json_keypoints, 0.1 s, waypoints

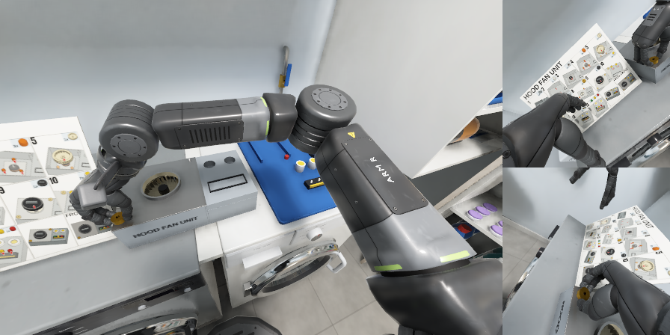R 417 159 113, 0 -1 -100, 22 97 -1, 17, tips 14 31 124, 24 64 125, 6 63 125, -10 43 56, -22 42 51. L 331 422 204, 0 0 -100, -100 9 0, 96, tips 15 12 123, 21 -106 124, 4 -106 125, -13 -107 122, -28 -104 102. Base. Head -20 35. Camera 142 -28 444, 69 -28 -67, -34 -94 5
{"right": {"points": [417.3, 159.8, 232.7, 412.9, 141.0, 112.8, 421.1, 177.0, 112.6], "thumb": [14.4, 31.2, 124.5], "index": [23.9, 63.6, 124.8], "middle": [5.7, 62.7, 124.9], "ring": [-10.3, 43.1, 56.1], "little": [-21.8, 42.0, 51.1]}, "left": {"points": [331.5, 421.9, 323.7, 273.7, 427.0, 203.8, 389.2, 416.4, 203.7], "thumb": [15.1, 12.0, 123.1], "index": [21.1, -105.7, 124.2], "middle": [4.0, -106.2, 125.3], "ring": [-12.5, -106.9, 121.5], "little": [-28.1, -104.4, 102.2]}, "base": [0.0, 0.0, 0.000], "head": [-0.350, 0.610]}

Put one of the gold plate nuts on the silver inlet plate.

{"right": {"points": [415.8, 159.6, 229.6, 408.4, 149.7, 109.7, 421.8, 168.1, 109.5], "thumb": [18.3, 48.2, 119.4], "index": [22.2, 55.1, 122.8], "middle": [5.6, 54.9, 121.7], "ring": [-9.7, 41.7, 56.4], "little": [-21.5, 41.5, 50.7]}, "left": {"points": [331.1, 422.7, 323.8, 273.8, 427.0, 203.5, 389.4, 417.3, 204.0]}, "base": [0.4, 0.4, -0.001], "head": [-0.341, 0.611]}
